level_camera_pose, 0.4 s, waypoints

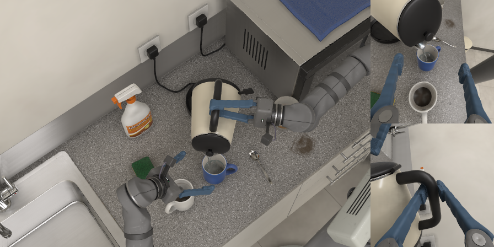R 16 1286 687, -99 -2 15, 3 -100 4, 16. L -45 1423 541, 62 62 48, 61 0 -79, 124. Camera 1603, -5 89 44, 100 5 0
R504822422401498515503400504016 L489856385562562548561500421124

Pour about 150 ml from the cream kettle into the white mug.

R504821420401497515503400500000
